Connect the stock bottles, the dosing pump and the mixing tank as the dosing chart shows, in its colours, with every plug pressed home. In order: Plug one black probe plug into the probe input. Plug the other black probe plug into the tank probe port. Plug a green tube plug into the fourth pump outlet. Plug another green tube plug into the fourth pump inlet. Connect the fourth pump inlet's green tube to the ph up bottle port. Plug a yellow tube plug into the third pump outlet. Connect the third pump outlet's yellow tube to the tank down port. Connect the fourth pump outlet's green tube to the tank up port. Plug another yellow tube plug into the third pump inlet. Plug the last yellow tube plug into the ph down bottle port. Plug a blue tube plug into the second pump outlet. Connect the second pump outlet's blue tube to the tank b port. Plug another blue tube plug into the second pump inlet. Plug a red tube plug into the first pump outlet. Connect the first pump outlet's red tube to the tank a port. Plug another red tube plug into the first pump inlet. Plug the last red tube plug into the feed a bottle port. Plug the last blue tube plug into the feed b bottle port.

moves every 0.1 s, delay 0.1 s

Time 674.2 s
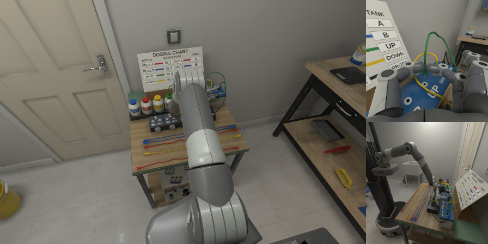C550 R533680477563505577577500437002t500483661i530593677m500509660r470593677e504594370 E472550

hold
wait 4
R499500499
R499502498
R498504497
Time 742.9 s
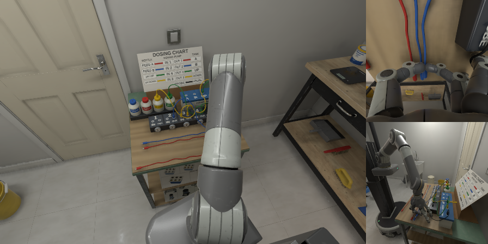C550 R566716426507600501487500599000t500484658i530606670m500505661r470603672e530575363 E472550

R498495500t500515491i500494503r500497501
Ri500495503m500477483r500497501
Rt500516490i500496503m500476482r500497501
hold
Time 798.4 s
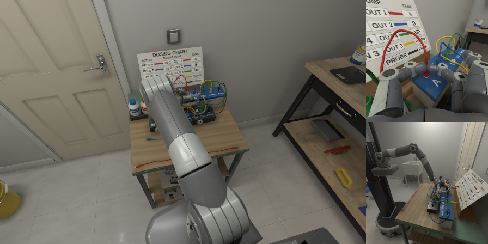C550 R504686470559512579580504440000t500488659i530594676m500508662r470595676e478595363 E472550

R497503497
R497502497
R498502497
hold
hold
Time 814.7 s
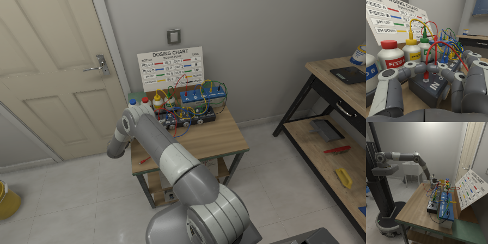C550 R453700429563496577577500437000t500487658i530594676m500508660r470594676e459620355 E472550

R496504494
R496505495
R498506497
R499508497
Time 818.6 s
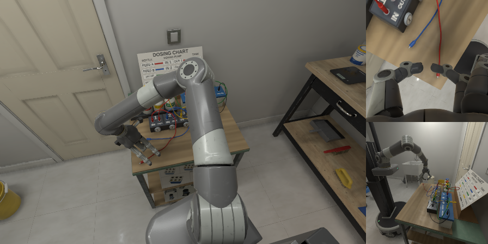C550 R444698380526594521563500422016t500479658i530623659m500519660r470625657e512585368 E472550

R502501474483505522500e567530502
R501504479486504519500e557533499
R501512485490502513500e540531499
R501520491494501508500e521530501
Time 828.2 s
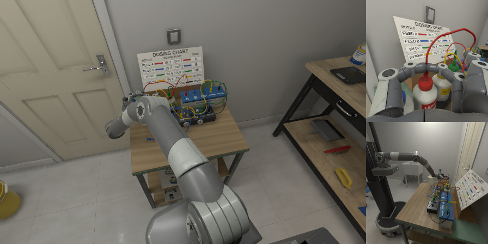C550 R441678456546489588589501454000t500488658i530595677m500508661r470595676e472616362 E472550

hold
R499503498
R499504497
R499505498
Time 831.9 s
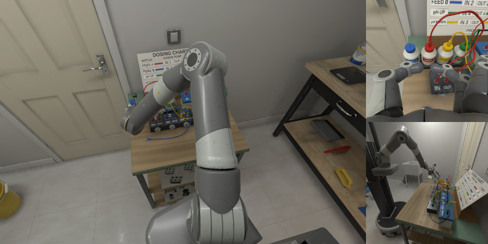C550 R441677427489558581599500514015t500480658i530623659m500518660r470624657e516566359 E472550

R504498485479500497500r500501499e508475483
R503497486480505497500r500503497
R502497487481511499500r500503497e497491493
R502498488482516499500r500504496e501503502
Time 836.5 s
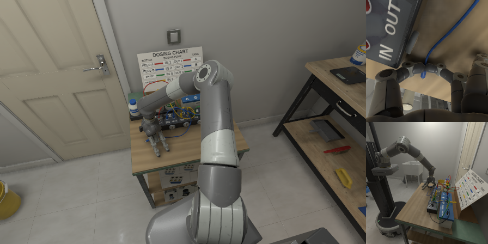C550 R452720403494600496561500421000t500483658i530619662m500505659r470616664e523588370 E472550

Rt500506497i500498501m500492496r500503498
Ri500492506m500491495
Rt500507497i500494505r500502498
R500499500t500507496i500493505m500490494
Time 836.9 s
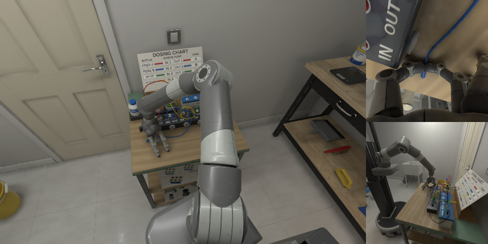C550 R452721403495600496561500421000t500483658i530618662m500505660r470616665e523588370 E472550

R500497500t500508496i500492506m500489494r500501499
R500492500m500488493r500502498
R500488500t500509495i500494504m500487492
R500487500i500496503m500486492r500503498
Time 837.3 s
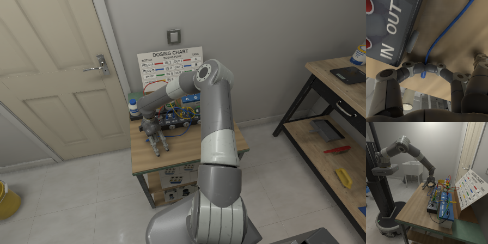C550 R452719402494600496561500421000t500484658i530612667m500505660r470612667e523587369 E472550

R501488500t500510494i500497502m500486491
R501492500i500497502m500485490r500504497
Rt500511494m500484490r500501499
R500499501i500498501
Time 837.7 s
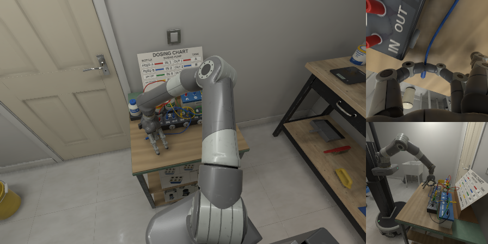C550 R452714402494600496562500421000t500484658i530608669m500505660r470614666e524584368 E472550

Rt500512493i500497501m500483489r500498501
Rt500513493i500497501m500482488r500496502
Rt500513492i500497501m500481487r500495503
Ri500498501m500480487r500494504
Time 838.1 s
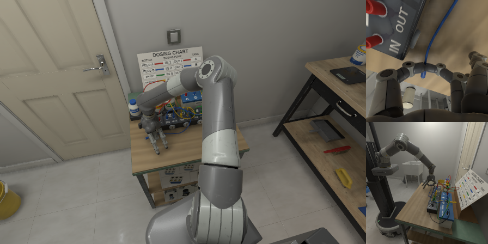C550 R453714403494600496561500421000t500484659i530604671m500505660r470612667e524584368 E472550

R499497501501499499500t500514491i500498502m500479486r500493504
R497493503502499497500i500498502
R494483508506498493500t500515491i500497502m500478485r500495502
R490472513510496488500t500516490i500497501m500477484r500495502e467478490
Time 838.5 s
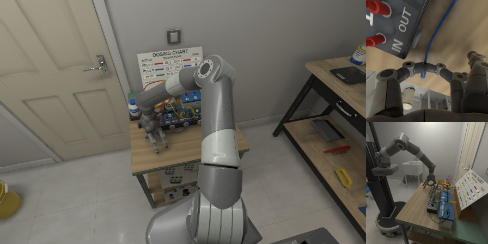C550 R452712403496600497562500422000t500484659i530603673m500505660r470604672e523582367 E472550

R485459519514495483500m500477483r500496502e454473484
R482449524518493480500t500517489i500498501m500476482r500497502e445472479
R480443526520493478500i500498501m500475482r500497502e443475475
R480442527522493478500t500518489i500497502m500475481r500497502e445482475
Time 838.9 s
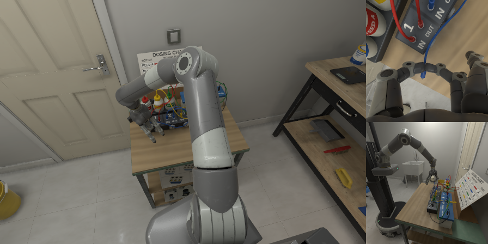C550 R447695412518597518568501427000t500484659i530599674m500505661r470599674e505571361 E472550

R480448528523493478500i500497501m500474481r500497501e448492477
R480456528523493478500i500497501e450502480
R480471527524493479500r500498501e452513485
R481484527525492480500t500518488m500474480
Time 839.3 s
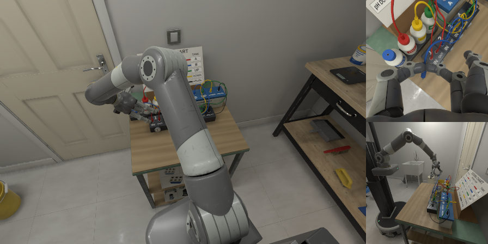C550 R439672425543576549576500435000t500485659i530596676m500505661r470595676e483567352 E472550

R482495528526492481500
R482500528526492482500
R482503528527492482500
R483504528527492483500
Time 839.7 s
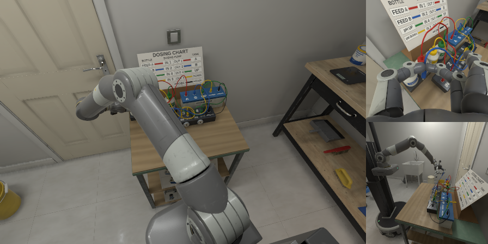C550 R430668439552534578583500444000t500485659i530595676m500505661r470595676e459586347 E472550

R484505525524492486500
R487505521521493489500
R492506515515495492500
R495509509509496495500
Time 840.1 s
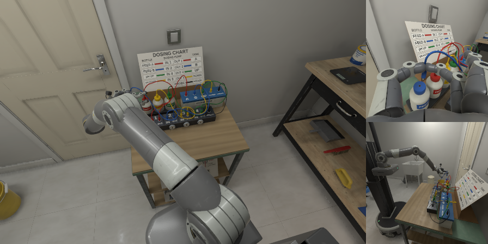C550 R425668449549499587587500451000t500485659i530595676m500505661r470595677e451603346 E472550

R498510504505498497500
R500510500
R500506500
R500502500
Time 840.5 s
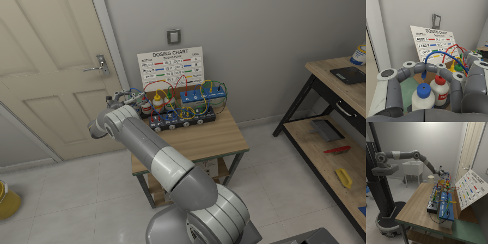C550 R423672451546490588589500454000t500485659i530595676m500505662r470595677e449613345 E472550

hold
hold
hold
hold
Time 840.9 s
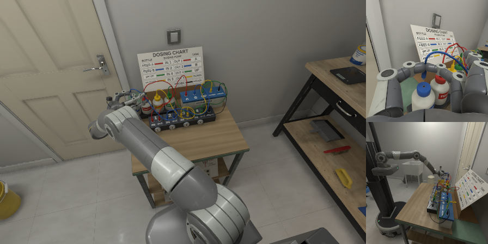C550 R423673451546489588589500454000t500485659i530595676m500505662r470595677e449614345 E472550

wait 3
R501501500
R501502499
R501504497e502502502
R501506497
R501507499
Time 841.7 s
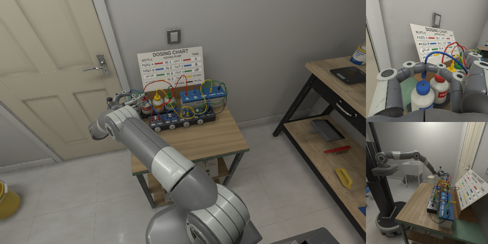C550 R423673451546489588589500454000t500485659i530595676m500505662r470595677e449613345 E472550

R500507499
R500508499
R500507500
R500505500500499501500
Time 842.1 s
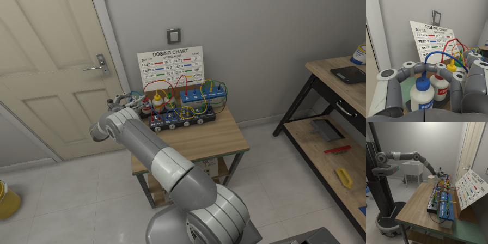C550 R423676450546489588589500454000t500485659i530595676m500505662r470595677e449616345 E472550

R500504500
R500504500500500500500
R500504501
R499504502
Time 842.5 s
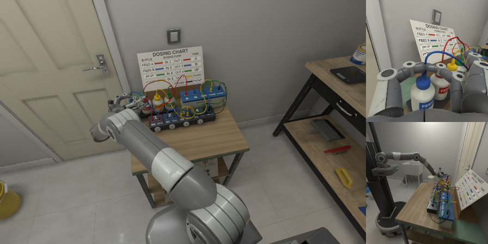C550 R423678451545489588589500454000t500485659i530595676m500505662r470595677e449618345 E472550

R499504503
R499505502
R499507501
R500510499
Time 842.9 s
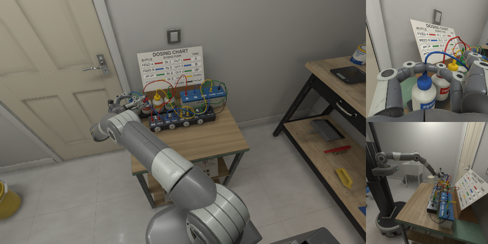C550 R423678452545489588589501454000t500486659i530595676m500505662r470595677e449619346 E472550

R500512498
R499513498
R499510499
hold
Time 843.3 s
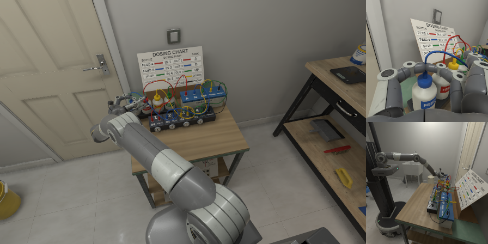C550 R422679452545489588589501454000t500486659i530595676m500505662r470595677e449621346 E472550

R500509499
R501507500
R501505500
hold
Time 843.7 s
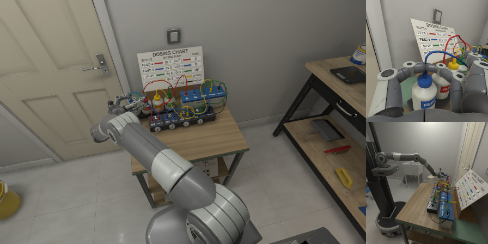C550 R422679451545489589589501455000t500486659i530595676m500505662r470595677e449620345 E472550

hold
R501504501t500515490i500503499m500477482r500503498
Rt500507494i500513493m500490490r500514492
Rt500498498i500521488m500507497r500524486
R501504500t500494499i500526483m500513499r500521487
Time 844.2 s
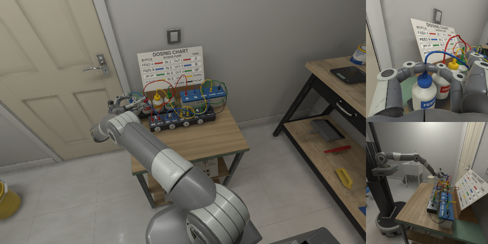C550 R422679451545489589589501455000t500486659i530602673m500506661r470602672e449620345 E472550

R500503498t500493500m500514499r500516489
R498500496t500493501i500510492m500509501r500509492
R495498490m500503500
R492495485t500499500
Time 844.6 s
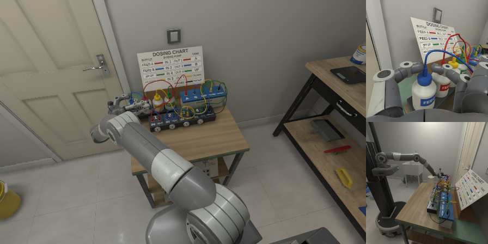C550 R422680450545490589589500454016t500479658i530624658m500519660r470622659e449620345 E472550

R491491480499500500500t500501500
R493488476498501501500
R496483470494502503500
R499478463490503506500t500496500m500504500
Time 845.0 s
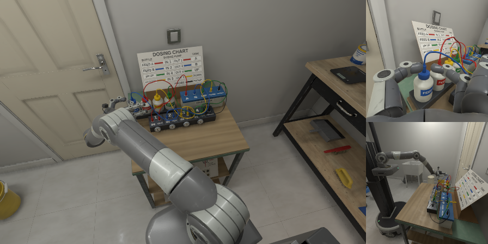C550 R419676440545493589589500454016t500479658i530624657m500519660r470624657e446613342 E472550

R503477454486503508500t500487500m500513500e508436492
R505481447483504509500t500484501m500516500e514437492
R505487445482505510500e516445490
R505494447483505510500m500506500e516456490
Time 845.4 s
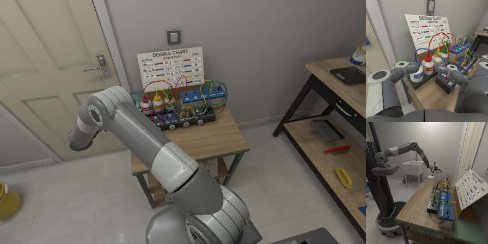C550 R419669419547518586588500452039t500468658i530624657m500531660r470624657e449587338 E472550

R504497456486505508500
R504499468489504506500
R502499482493503504500t500500499
R501499492496502501500
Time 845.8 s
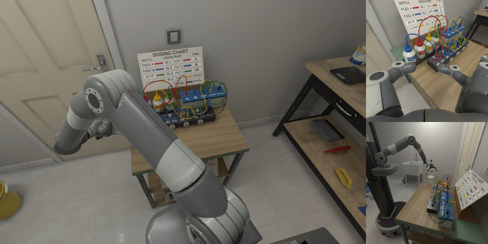C550 R421668401548539579585501448048t500463659i530625657m500534660r470624657e456571334 E472550

R501501497498501500500
R500501500
hold
hold
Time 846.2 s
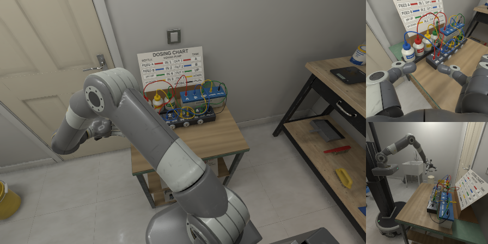C550 R421668400548541578585500447047t500464658i530624657m500534660r470624657e456570334 E472550

hold
hold
hold
hold
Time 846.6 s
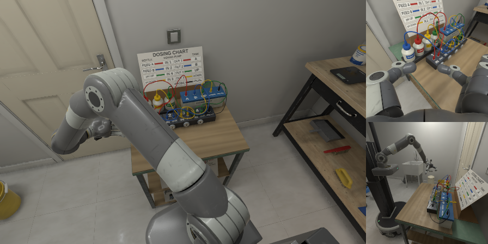C550 R421668400548541577585500447047t500464658i530624657m500534660r470624657e456570334 E472550

hold
hold
hold
hold
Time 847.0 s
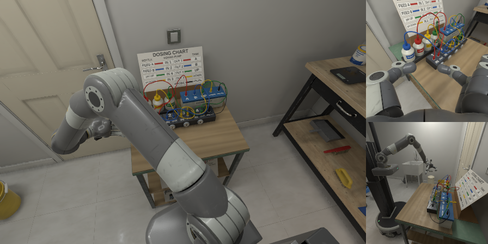C550 R421668400548541577585500447047t500464658i530625657m500534660r470624657e456570334 E472550

done
